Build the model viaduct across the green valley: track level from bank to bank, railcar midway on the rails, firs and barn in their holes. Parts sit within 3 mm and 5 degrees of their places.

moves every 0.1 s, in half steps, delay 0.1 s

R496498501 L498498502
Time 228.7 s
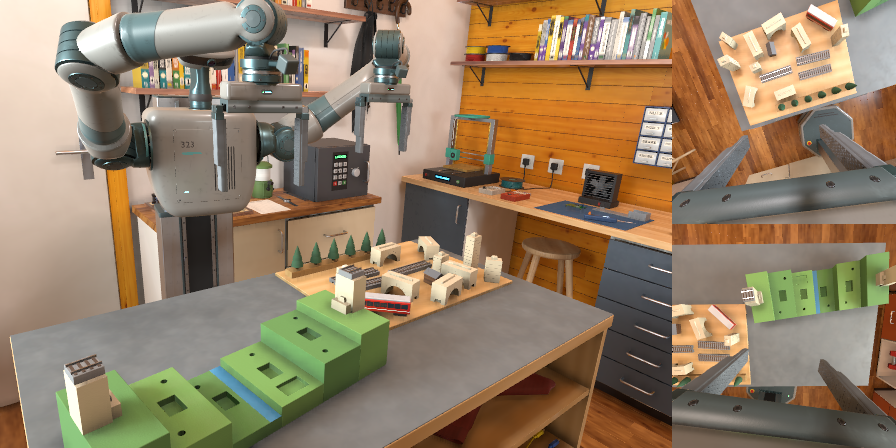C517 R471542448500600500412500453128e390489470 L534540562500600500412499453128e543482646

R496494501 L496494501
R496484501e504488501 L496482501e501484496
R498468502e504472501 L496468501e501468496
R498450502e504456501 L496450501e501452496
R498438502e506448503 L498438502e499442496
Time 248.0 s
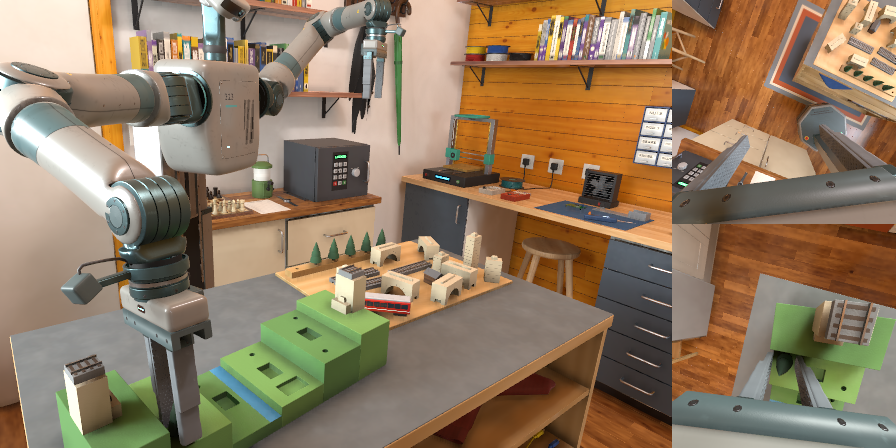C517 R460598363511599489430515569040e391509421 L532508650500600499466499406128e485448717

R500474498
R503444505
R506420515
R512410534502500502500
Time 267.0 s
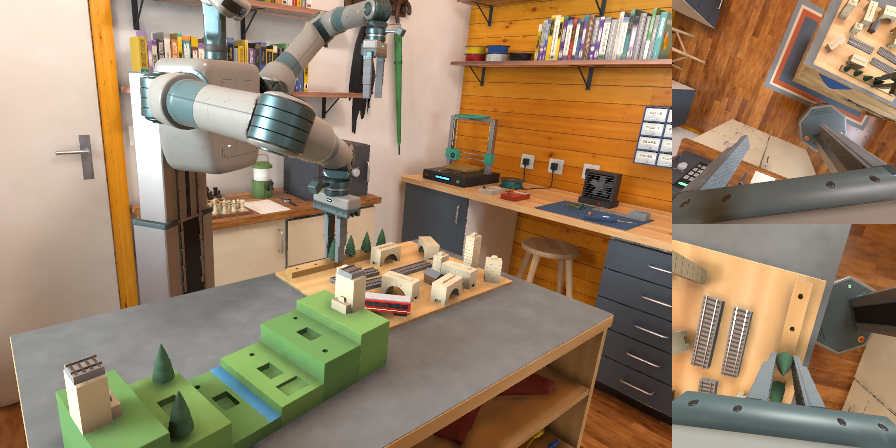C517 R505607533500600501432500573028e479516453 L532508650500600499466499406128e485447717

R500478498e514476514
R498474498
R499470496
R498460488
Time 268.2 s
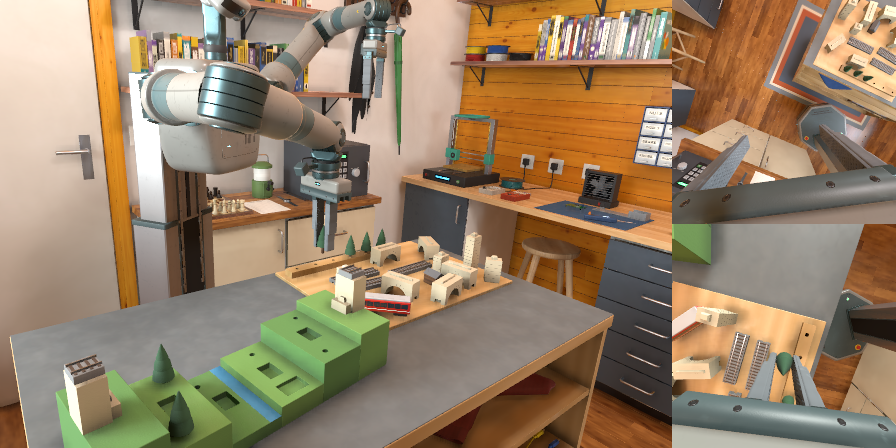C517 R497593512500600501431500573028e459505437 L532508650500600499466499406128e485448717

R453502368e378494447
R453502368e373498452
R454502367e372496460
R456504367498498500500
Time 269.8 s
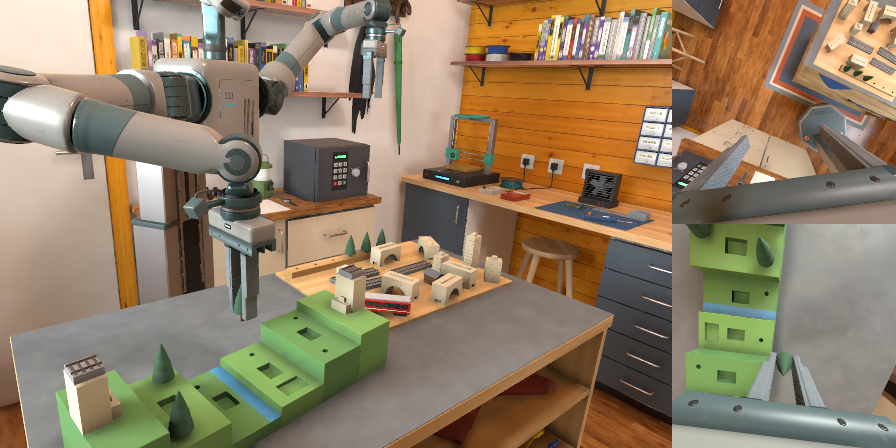C517 R465593425500600501431500572028e382510422 L532508650500600499466499406128e485448717

R456514375
R462528392
R471546413
R482554441
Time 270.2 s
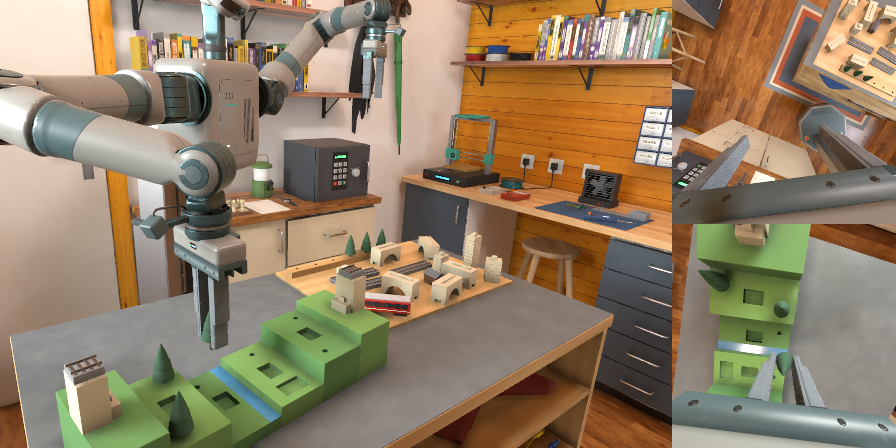C517 R457595405500600501430499571028e378511423 L532508650500600499466499406128e485448717

R490550466
R498534484
R501520494
hold
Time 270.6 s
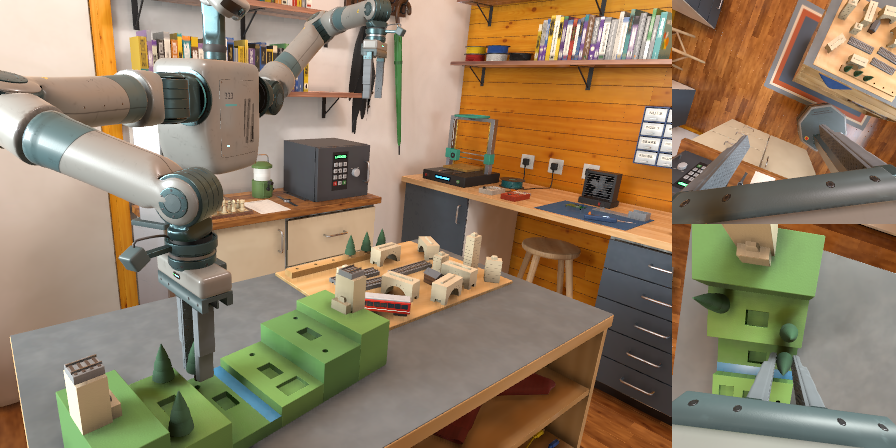C517 R455602398499600500430499571028e379512423 L532508650500600499466499406128e485448717

hold
hold
hold
hold
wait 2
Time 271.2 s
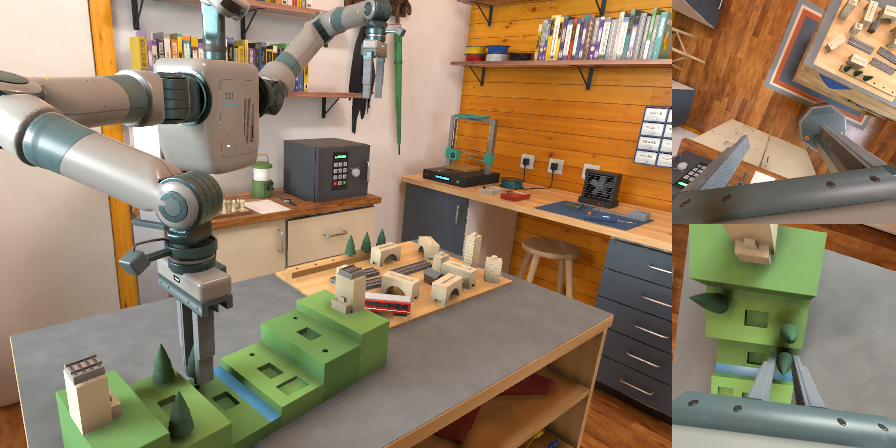C517 R455603398500600500430500571028e379512423 L532508650500600499466499406128e485448717

R501504496
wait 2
R503508496
R502512498500500498500
R502514498
R500516498
R500516498
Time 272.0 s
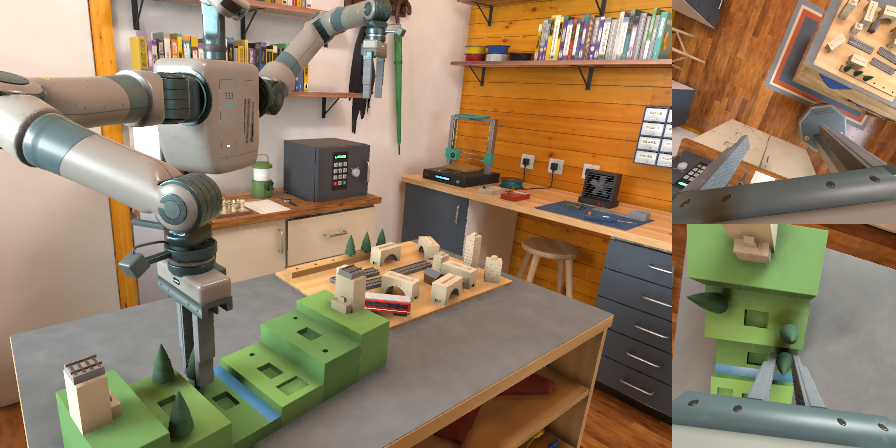C517 R455604398500600500430500571028e379512423 L532508650500600499466499406128e485448717

R500516498
R502516498
R503516496
R503516496
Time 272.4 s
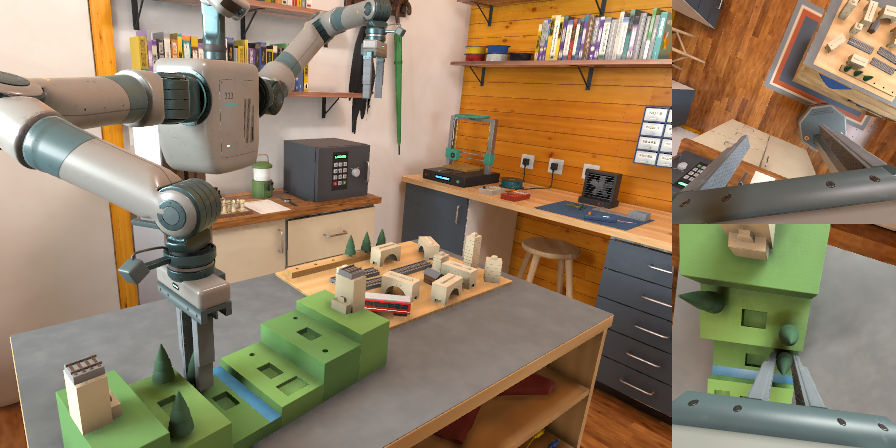C517 R455606398500600500430500571028e380512423 L532508650500600499466499406128e485448717

R501516496
R501514496
R501512496
hold
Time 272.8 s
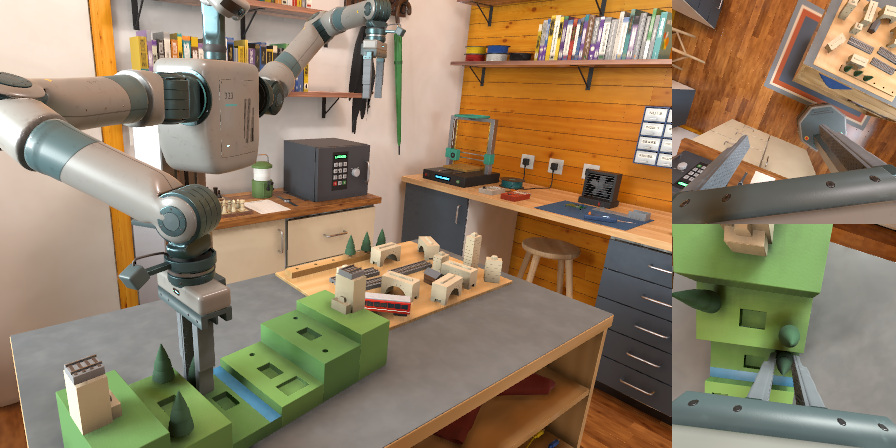C517 R455608398500600500430500571028e380512423 L532508650500600499466499406128e485448717

hold
R503508496502500500513
R503506496
hold
R501500496500500500500
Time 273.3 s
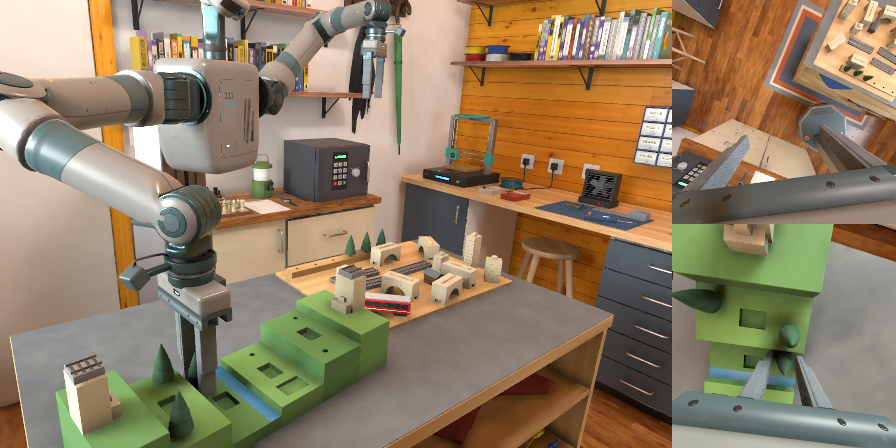C517 R455608398500600500430500571041e381513422 L532508650500600499466499406128e485448717

R500488498
R500472500
R503444506
R510422515
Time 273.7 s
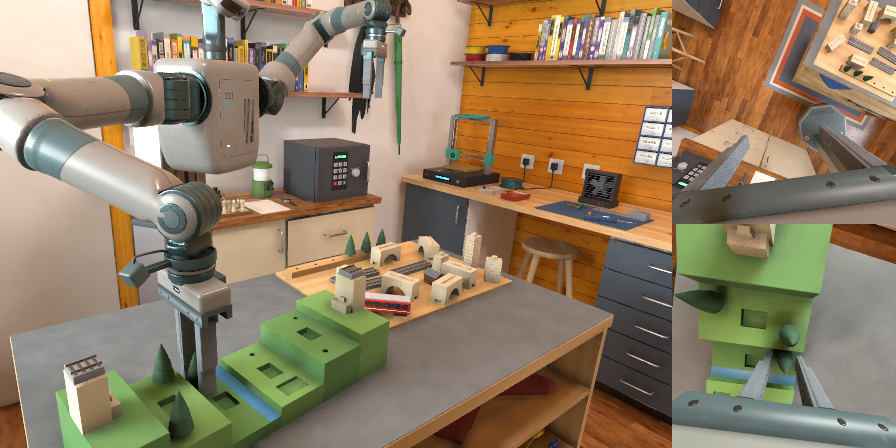C517 R455606398500600500430500571041e380512423 L532508650500600499466499406128e485448717

R521418537
R530430561
R539456586
R545478603
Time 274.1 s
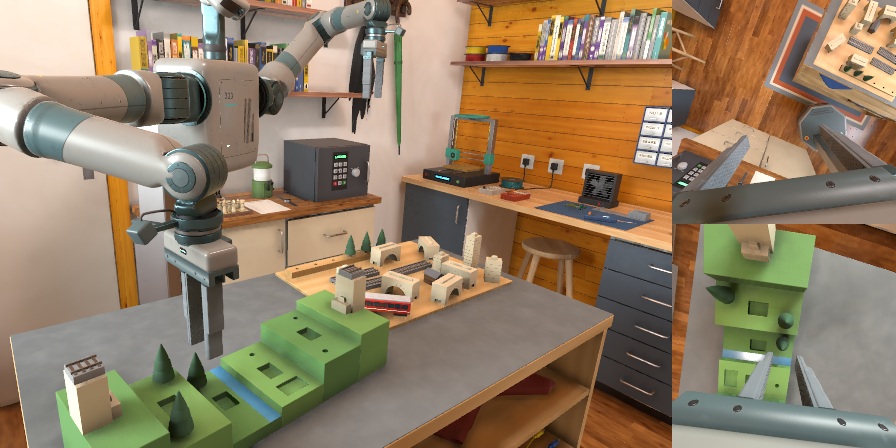C517 R457593404501600500430501571041e377511423 L532508650500600499466499406128e485448717

R551496616
R554502622
R555504627e556494489
R557504629502502500500e568492489
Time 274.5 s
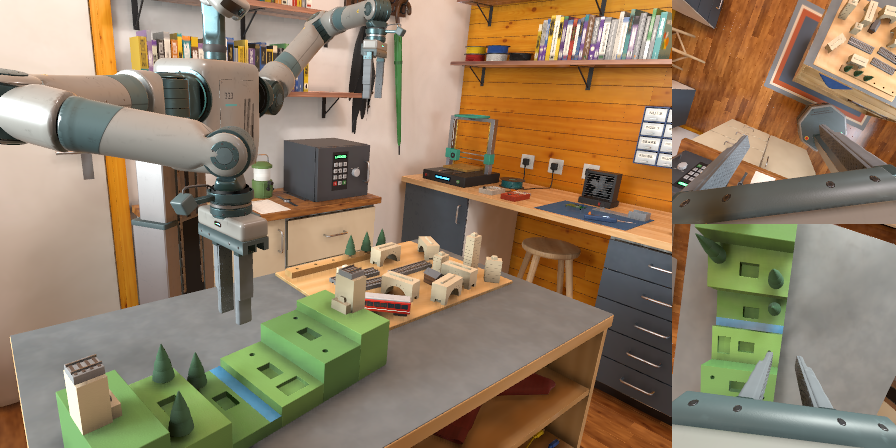C517 R465590422500600499430501571041e382511422 L532508650500600499466499406128e485448717

R557504631e580490489
R559504633e592494490
R557502631e601494498
R557502631e611492501
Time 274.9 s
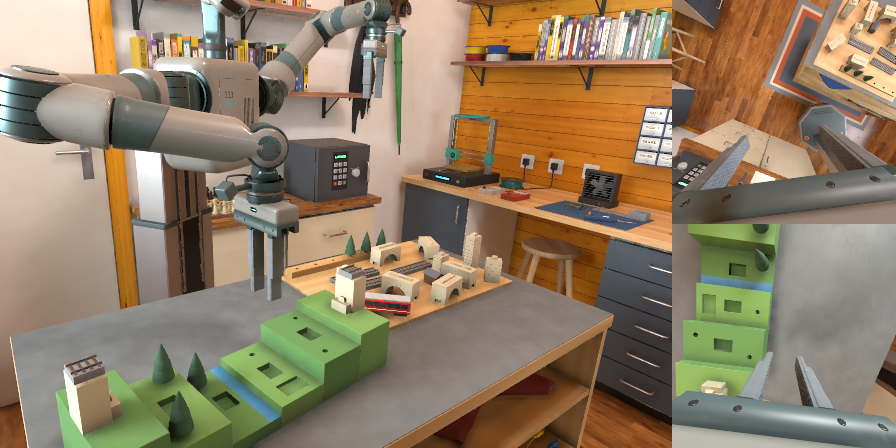C517 R474590442500600499431501572041e395509420 L532508650500600499466499406128e486447717

R557502631e624494507
R557504631e633494514
R557504631e638496521
R557504633502502500500e645498530
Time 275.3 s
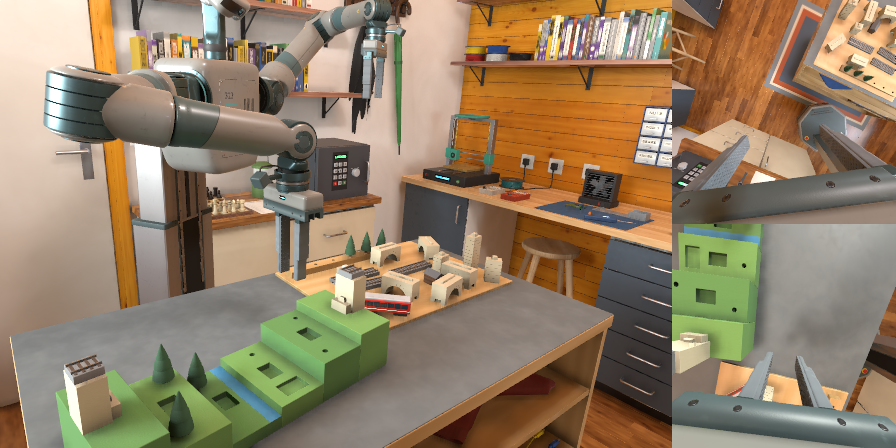C517 R483590464500600499431501572041e414509421 L532508650500600499466499406128e485448717

R557502633e648498538
R557502633e654498551
R557502631e653500561
R557504631e650500571
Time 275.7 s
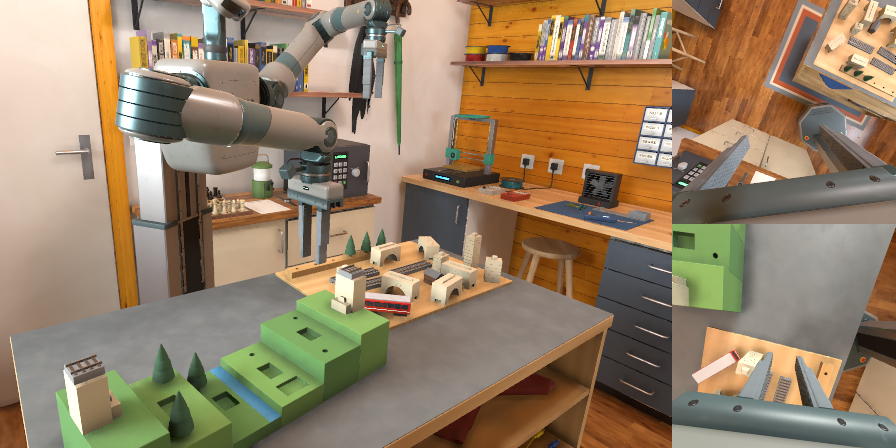C517 R493590487500600499431500573041e438509426 L532508650500600499466499406128e485448717

R559504631e647504579
R559502631502500500500e641502588
R555502627e633502593
R552502622e622500597
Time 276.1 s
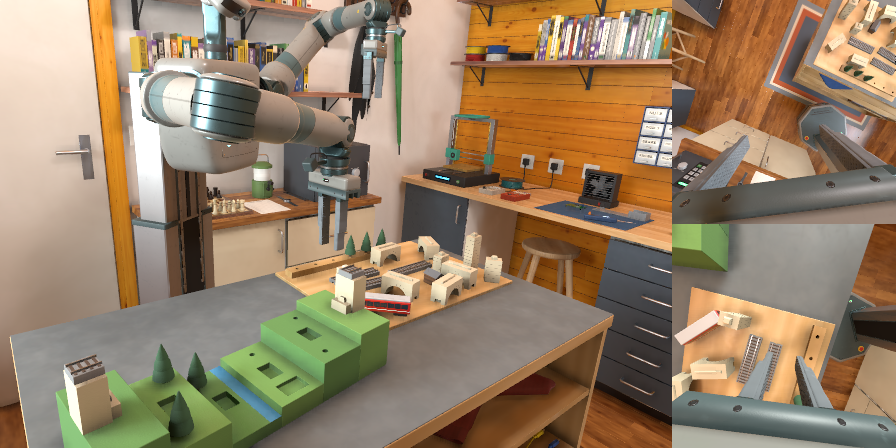C517 R504590512500600500431500573041e462509438 L532508650500600499466499406128e485447717

R549502614e608500595
R546504603e596502596
R537516582
R528530562
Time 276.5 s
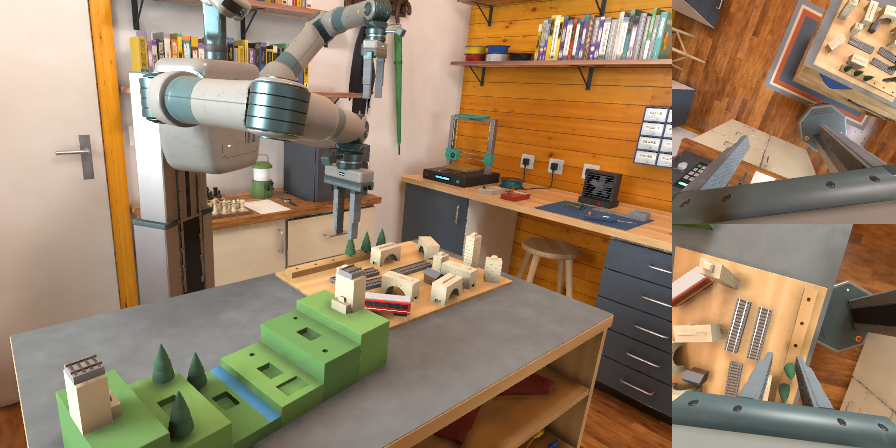C517 R512590532499600500432500573041e480510453 L532508650500600499466499406128e485447717

R517536537
R510536517502502498500
R505524505
R502514498
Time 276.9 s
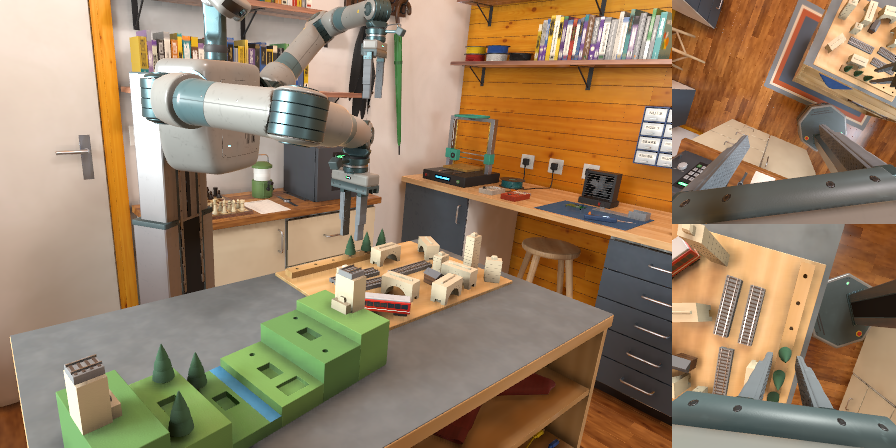C517 R516594540499600500432500573041e486513460 L532508651500600499466499406128e485447717

hold
hold
hold
R500518498
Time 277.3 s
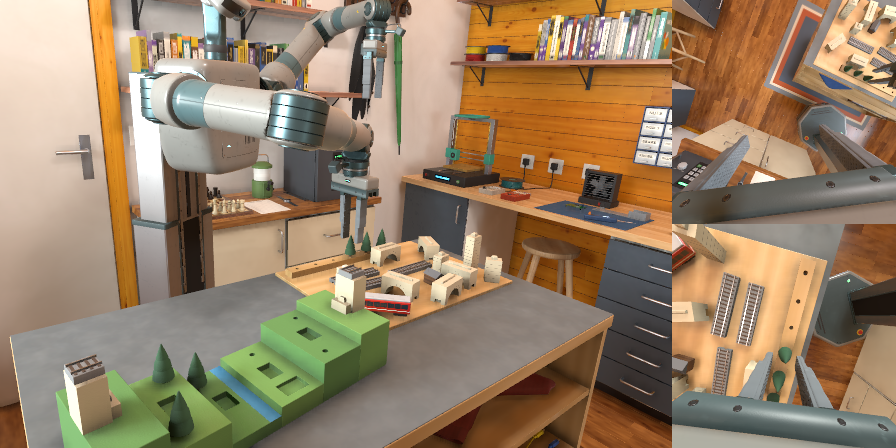C517 R516596541500600500432500573041e486515460 L532508650500600499466499406128e485447717

R500534500500498500500
R500550500
R500556498
R501554496
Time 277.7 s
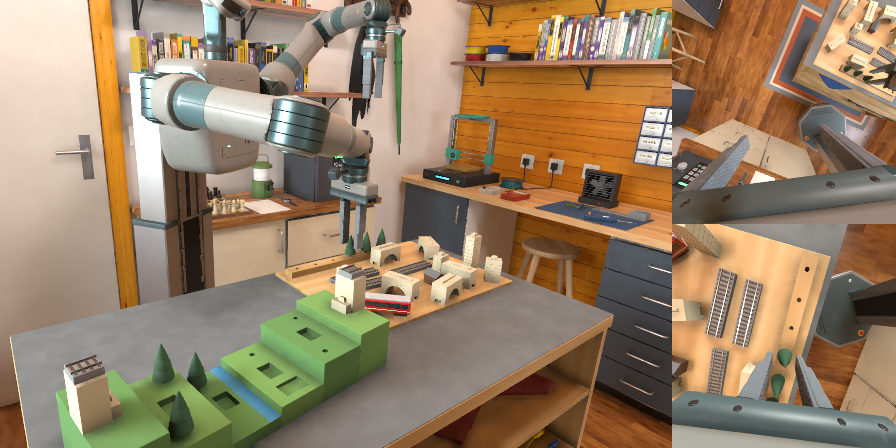C517 R516601541500600500432500573041e486517461 L532508650500600499466499406128e485447717

R501542496
R500526498
R500514498
hold
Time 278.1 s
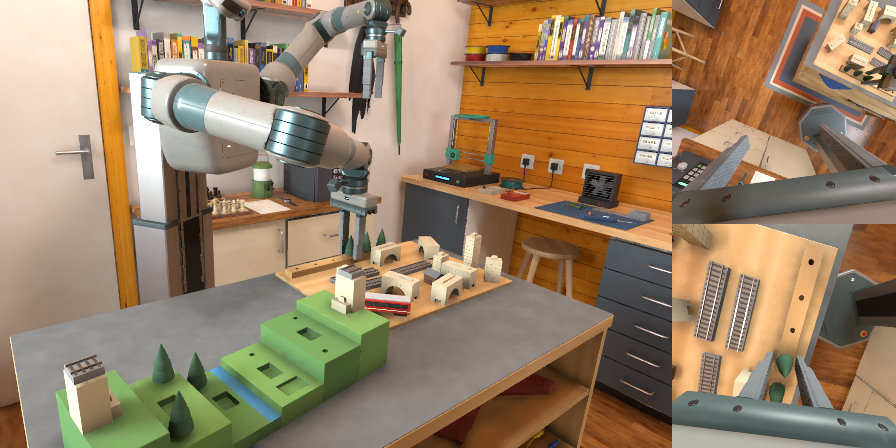C517 R516608541500600500431500573041e486522461 L532508650500600499466499406128e485447717

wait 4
R502500498
hold
hold
hold
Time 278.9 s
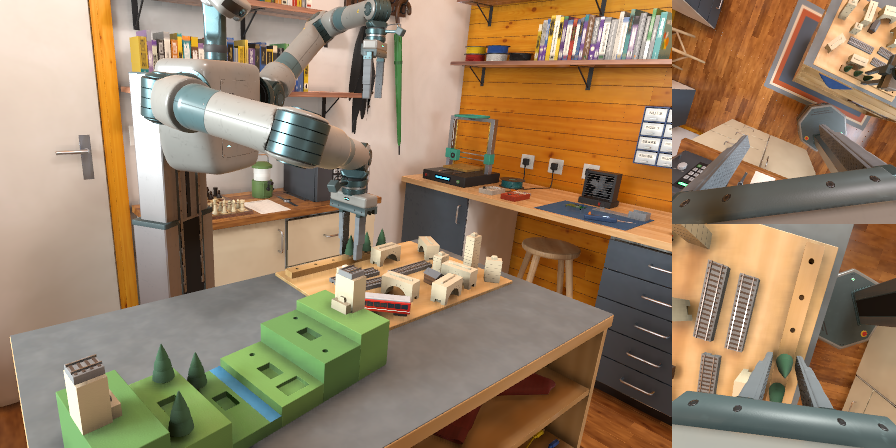C517 R516608541500600500431500573041e486522462 L532508650500600499466499406128e485447717

R501502496500500500460
hold
hold
R503504496
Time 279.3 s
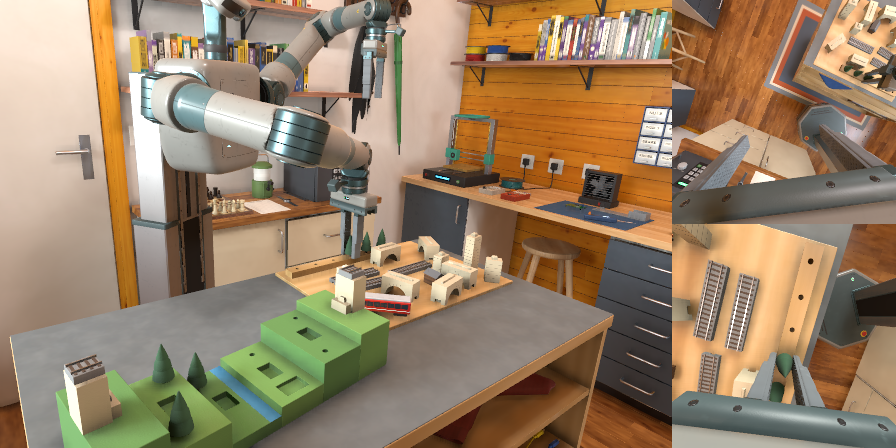C517 R516608541500600500431500573028e486522461 L532508650500600499466499406128e485447717

hold
R503498496
R503494496
R503486496
R503482496
R503480496
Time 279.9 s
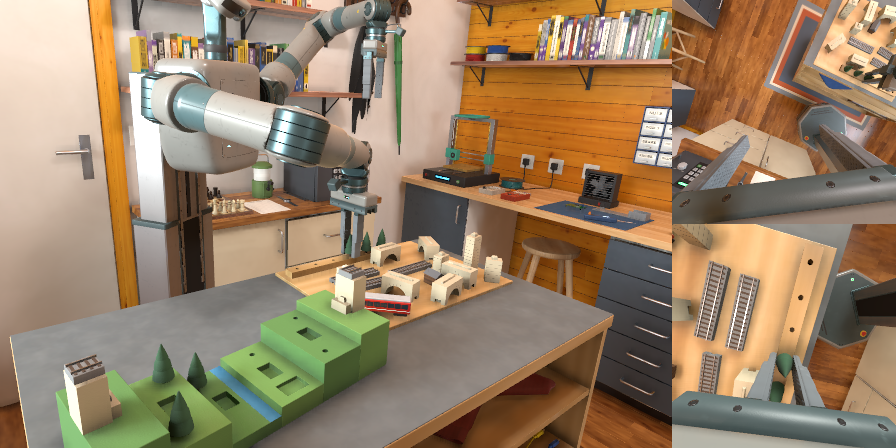C517 R516607541500600501431500573028e486522461 L532508650500600499466499406128e485447717

R503476496e513472512
R501472496e511472510
R497468492e509470509
R490458470
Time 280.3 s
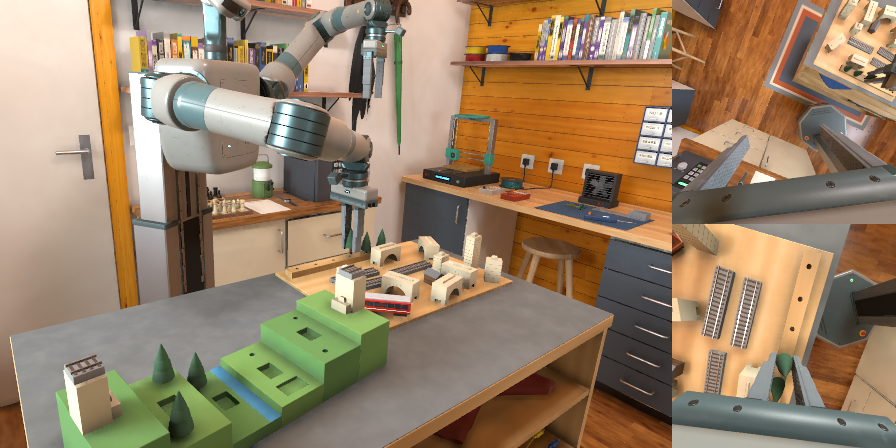C517 R516602541500600500431500573028e486518461 L532508650500600499466499406128e485447717

R482450443
R474450412
R465456388500500502500
R458466375
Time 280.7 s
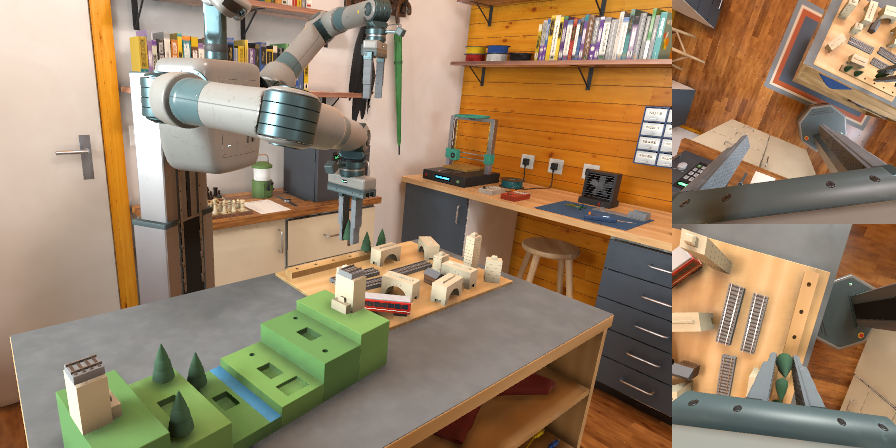C517 R514595536501600500431500573028e480513454 L532508651500600499466499406128e485447717

R457470371e406472421
R457478371e399472426 Le496514518
R457482369
R458488367
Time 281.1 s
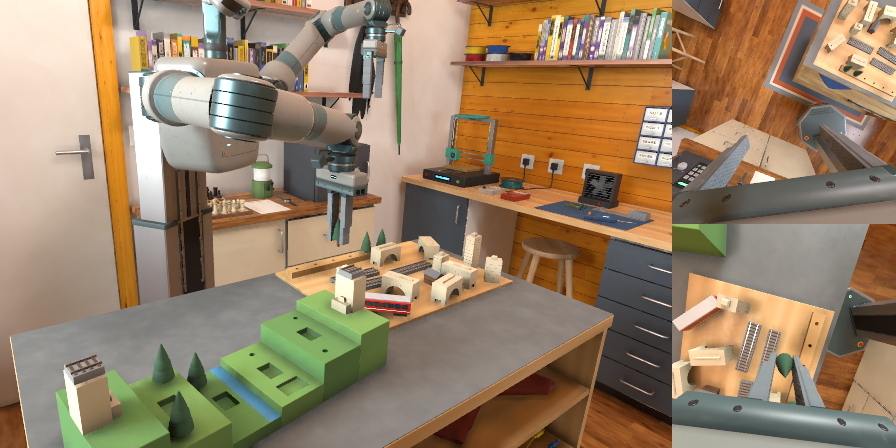C517 R507589516500600500431500573028e463508439 L532508650500600499466499406128e485447717

R456492367
R456496367500498500500
R456498367
R458500367e384492464
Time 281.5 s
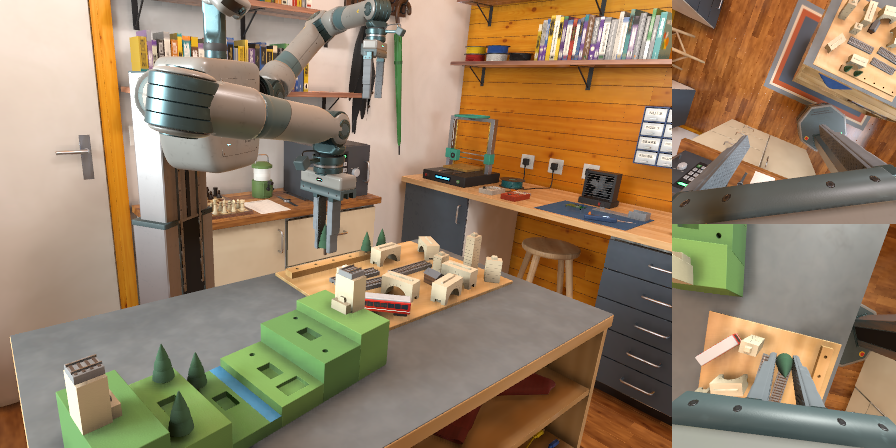C517 R498586491500600500431500573028e441507428 L532508650500600499466499406128e485447717

R458500367
R458502367
R458502365
R456504365
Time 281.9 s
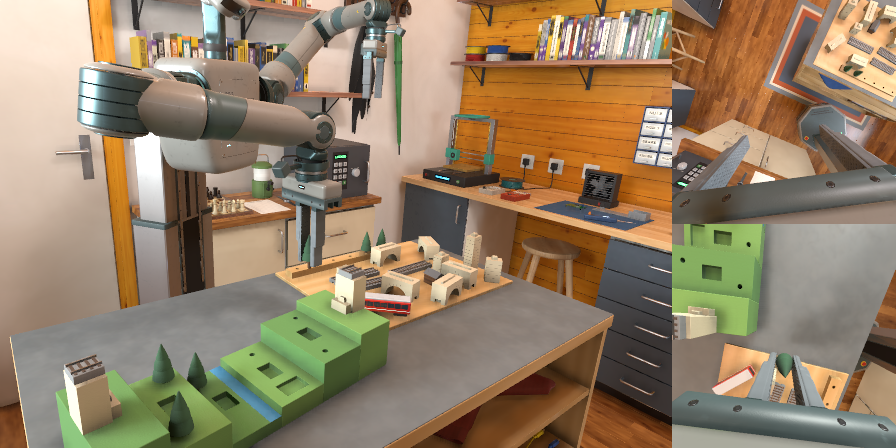C517 R492586472500600501431500572028e420507422 L532508650500600499466499406128e485447717

R456504367
R456504367498498502500
R456504367
R457504369
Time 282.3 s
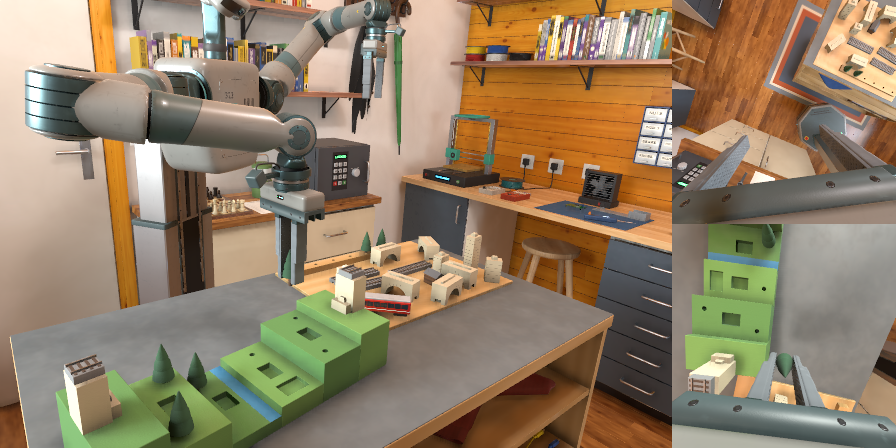C517 R483586447500600501430500572028e403508420 L532508650500600499466499406128e485447717

R459506373498500500500
R463520384
R469538399
R476558422
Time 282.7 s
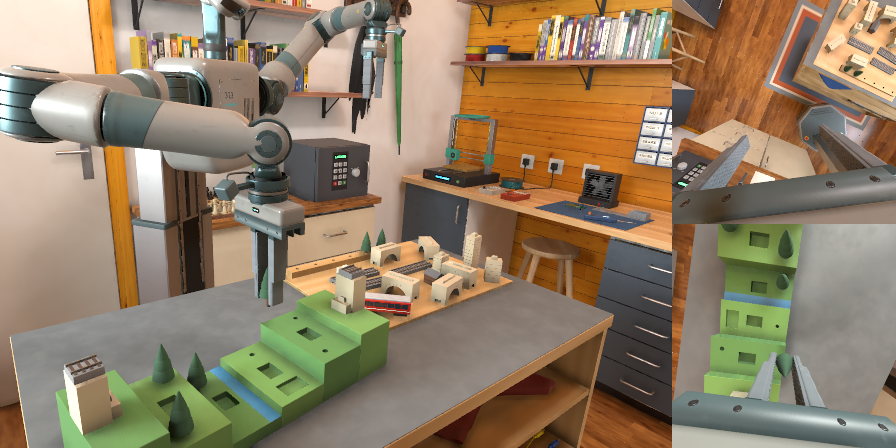C517 R476586426500600500430500571028e393509421 L532508650500600499466499406128e485447717

R483568445e490504501 Le492514513
R490564468
R498548484
R501528494
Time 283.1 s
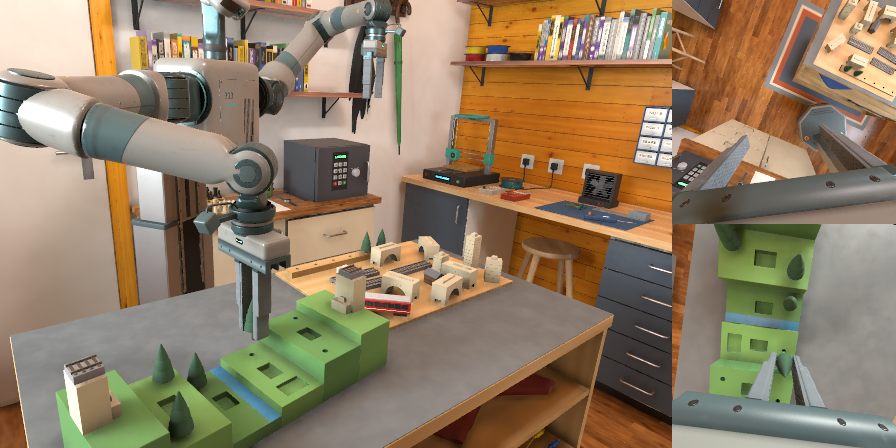C517 R472596416500600500430500571028e391511421 L532508650500600499465499406128e485447717

R501514496
hold
hold
hold
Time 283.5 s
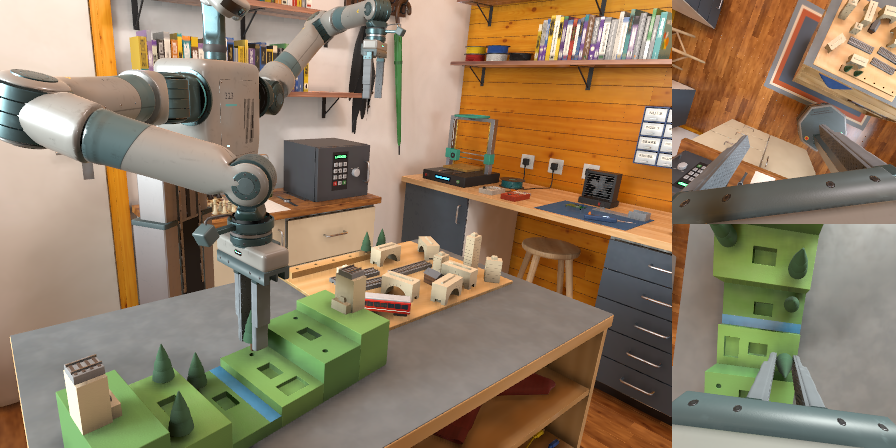C517 R472599415500600500430500571028e391511421 L532508650500600499466499406128e485447717

hold
R500506498
R500510498
R500512500
R500514498
R500514498
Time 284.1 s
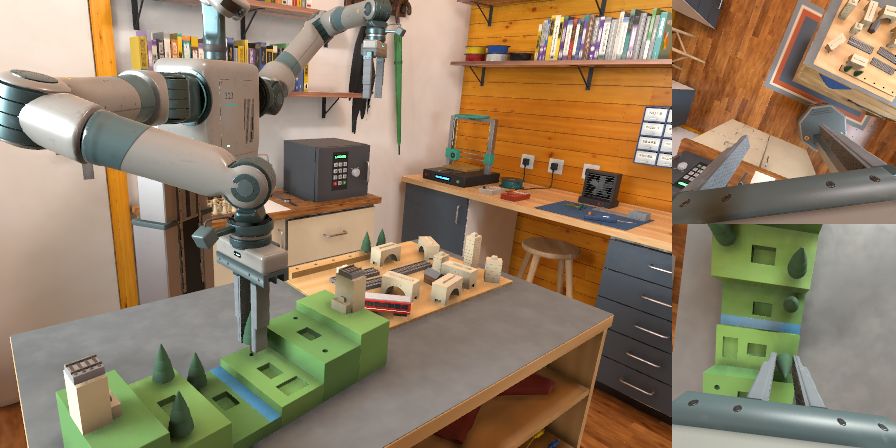C517 R472600415500600500430500571028e391511421 L532508650500600499466499406128e485447717

R501516496
R501516496
R503516496
R502514498
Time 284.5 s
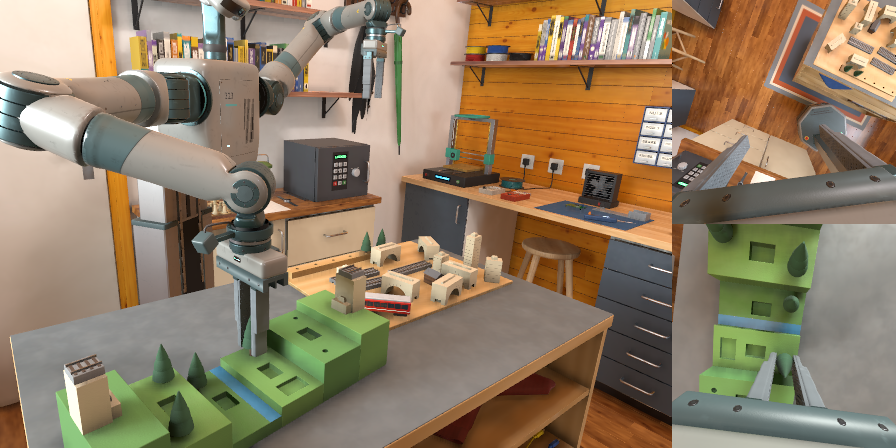C517 R472602415500600500430500571028e392512421 L532508650500600499466499406128e485447717

R502514498
R500516498
R500516498
hold
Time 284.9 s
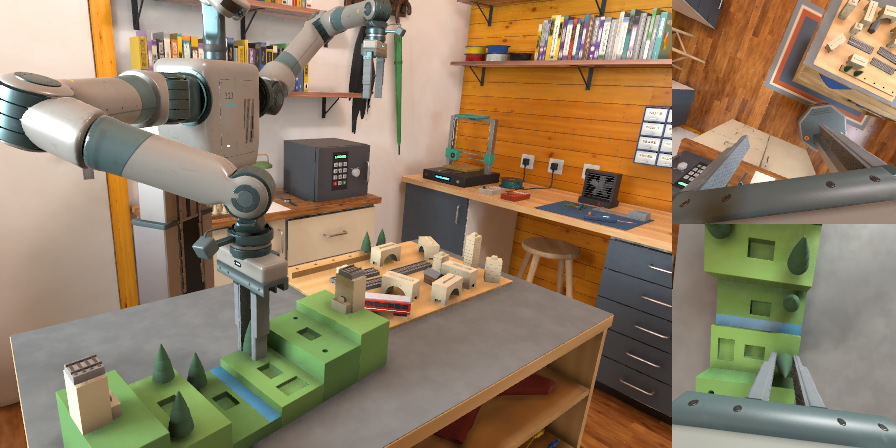C517 R472604415500600500430500571028e392512421 L532508650500600499466499406128e485447717

R503510496
hold
hold
hold
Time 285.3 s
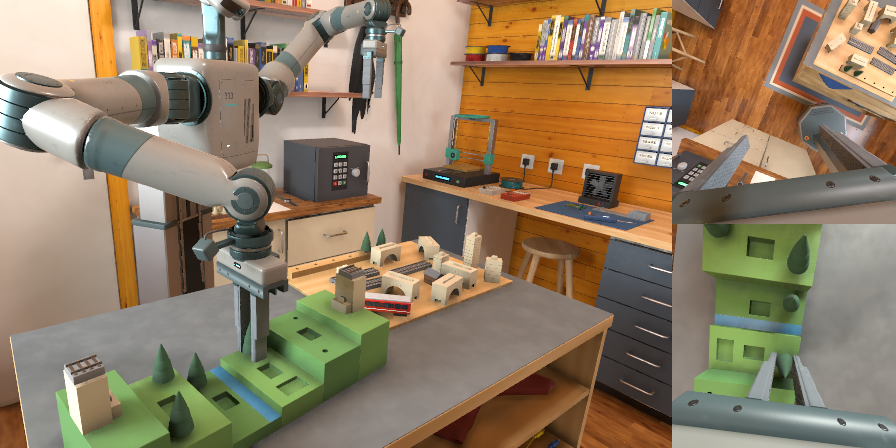C517 R472605415500600500430500571028e392512421 L532508651500600499466499406128e485447717

R503506496502500500513
R503504496
hold
R502502498
R502490498
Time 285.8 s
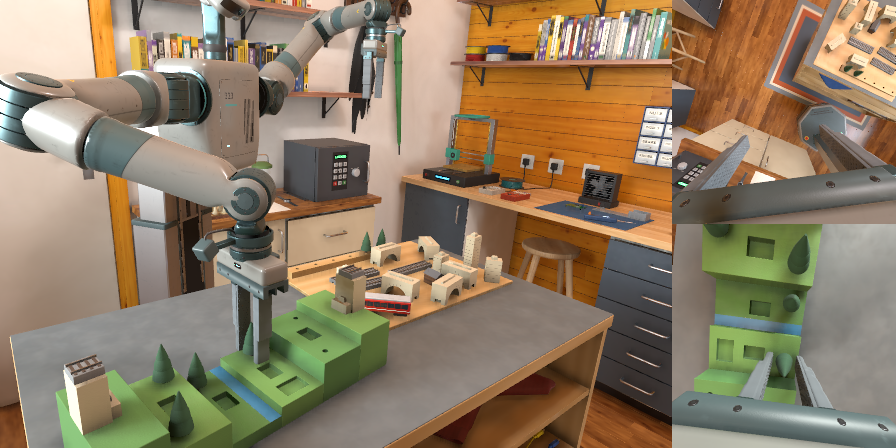C517 R472605415500600500430499572041e393512421 L532508650500600499466499406128e485447717

R500474498
R500450498
R502432500
R507426511500496500500
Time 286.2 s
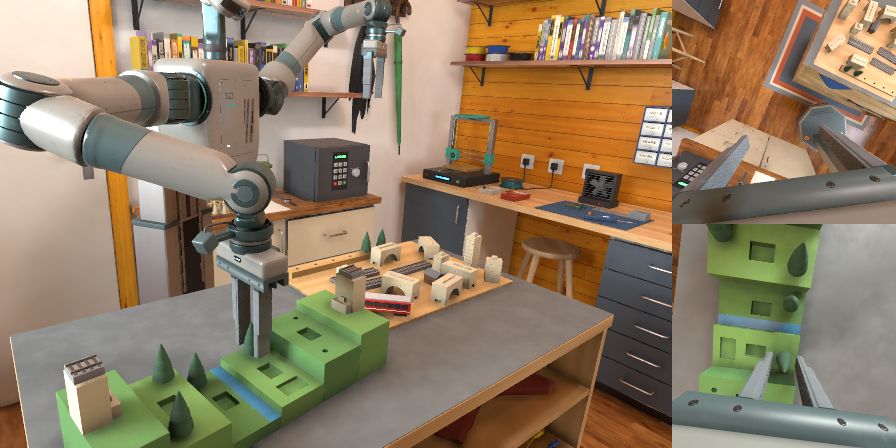C517 R472601415500600500430499571041e391512421 L532508650500600499466499406128e485447717

R512432528500492500500
R528444558500486500500
R539458586500480500500
R550474610500476502500e553484497
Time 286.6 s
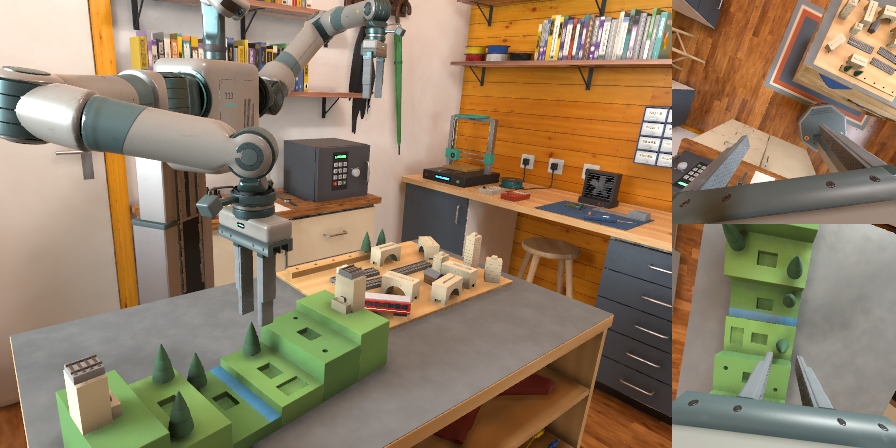C517 R474588420500600500427500569041e390510421 L532508650500600499466499406128e485447717

R552488620502474502500e565486497
R553496626502472500500e577486498
R553502626502472500500e587486502
R553502626502472500500
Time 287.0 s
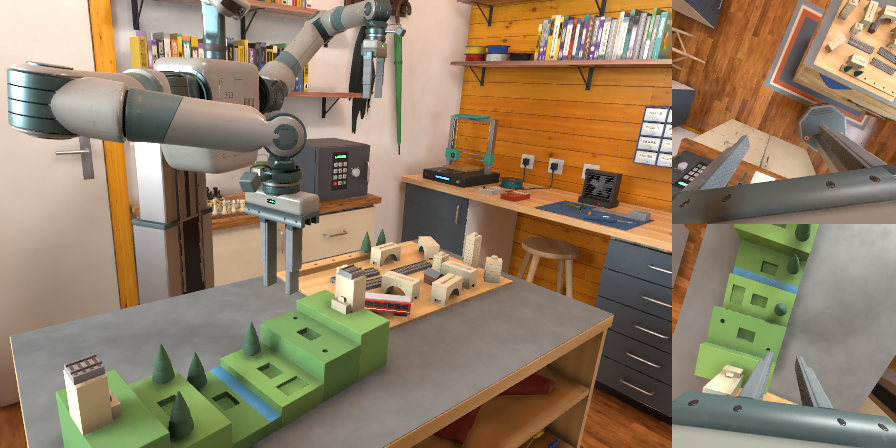C517 R482585440500600500418500557041e401508420 L532508651500600499466499406128e485447717

R553504626502472500500
R551504626502472500500
R553504626502470500500
R553504626502470500500
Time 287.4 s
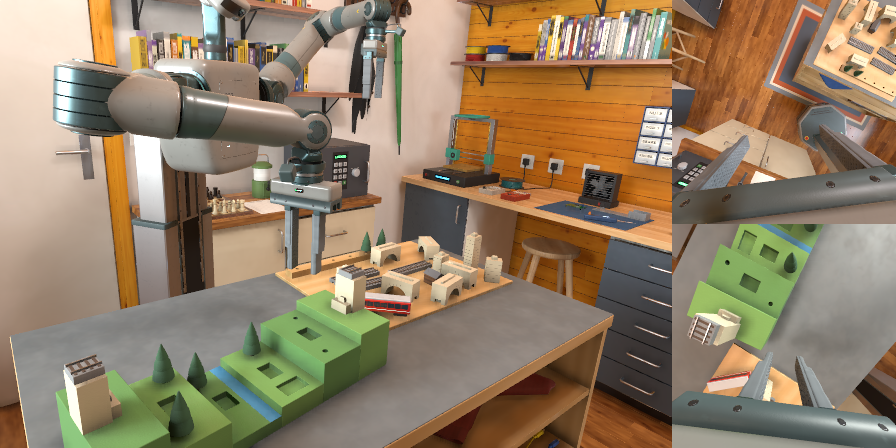C517 R491584461500600499410500543041e417506421 L532508650500600499466499406128e485447717

R553502626502472500500e627490533
R553502628502472500500e632488542
R553502628502472500500e636486553
R553504626502472500500
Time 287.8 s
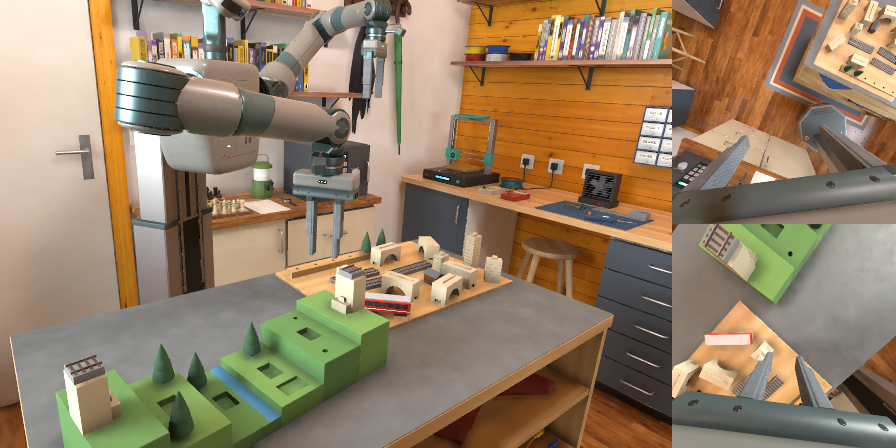C517 R500584483499600500404500527041e437506426 L532508650500600499466499406128e485447717

R553504626502472498500
R553502626502472498500
R553502626502472498500
R553502626502472500500e624494594
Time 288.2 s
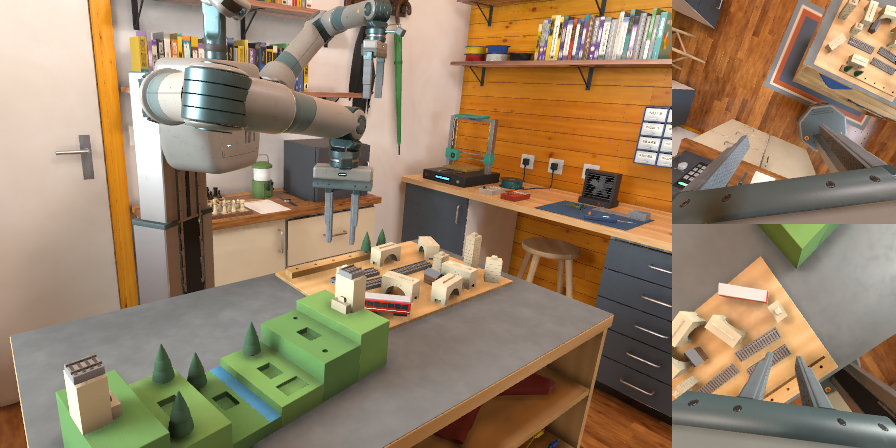C517 R509584505500600500401500511041e458505436 L532508650500600499466499406128e485447717

R553502626502472500500e621494603
R554502624500472500500e614492608
R552504622500472498500e604500609
R547514613502474498500e591506605
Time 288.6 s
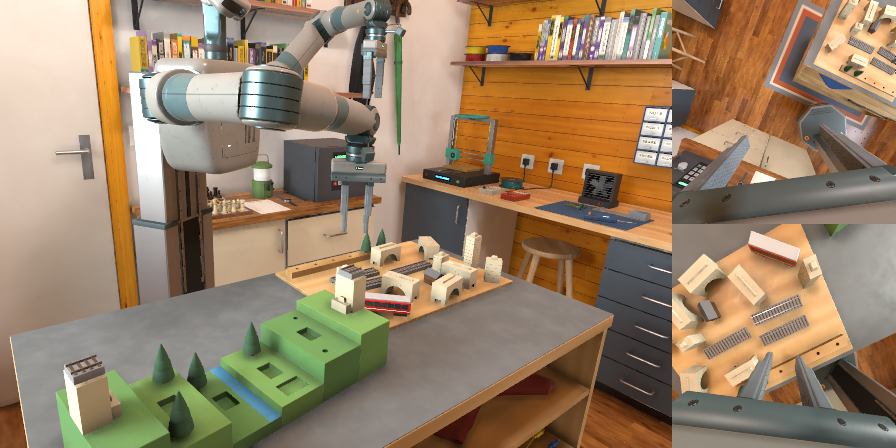C517 R518584526499600500400499495041e477505451 L532508650500600499466499406128e485447717

R543526603502478498500
R534546579502482500500
R526558558500486500500
R516556532
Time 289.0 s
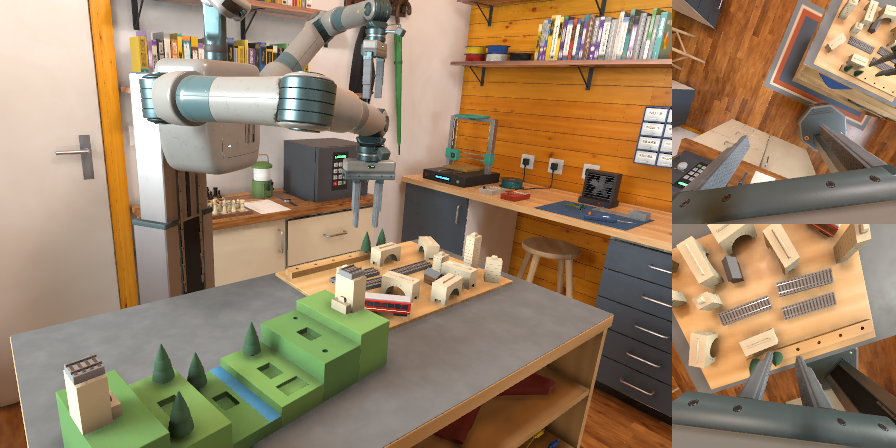C517 R524587543499600500402499482041e490507466 L532508651500600499466499406128e485447717

R510544515
R504526503
hold
hold
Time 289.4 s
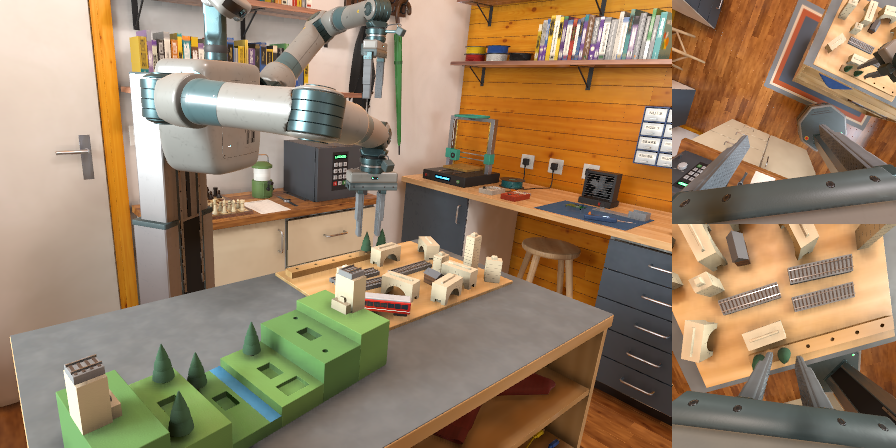C517 R527595549499600500403499478041e493513471 L532508650500600499466499406128e485447717

hold
hold
R500518500502500498500
R500534502
R500550502
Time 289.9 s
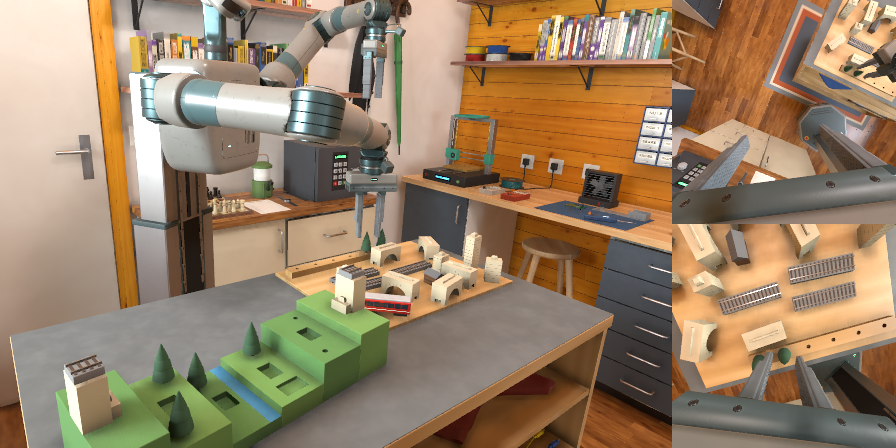C517 R527596549500600500403500478041e493513471 L532508650500600499466499406128e485447717

R502558500
R502552498
R500542498
R501526496
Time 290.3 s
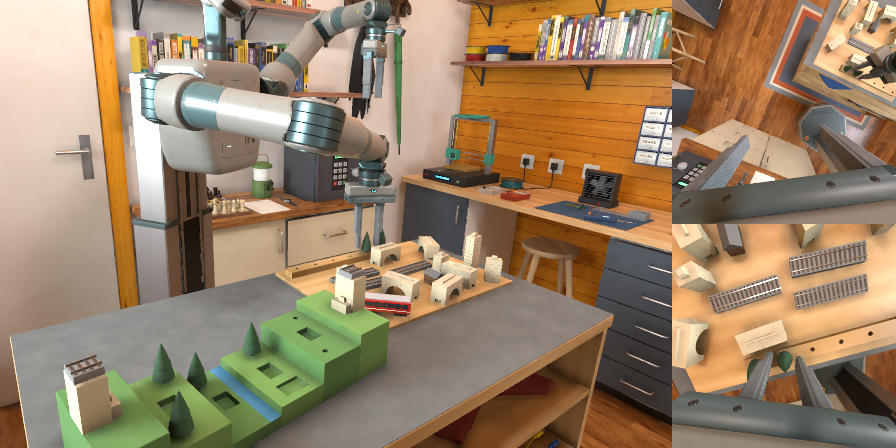C517 R527605550500600501403500478041e493519471 L532508650500600499466499406128e485447717

hold
hold
hold
R500504498500500500460
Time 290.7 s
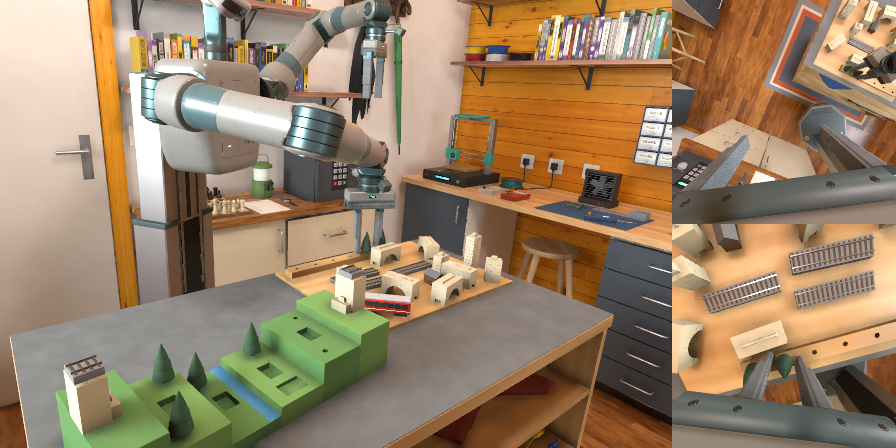C517 R527608550500600501403500478041e493521472 L532508650500600499466499406128e485447717

hold
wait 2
R502502498
R502498498
R502492498
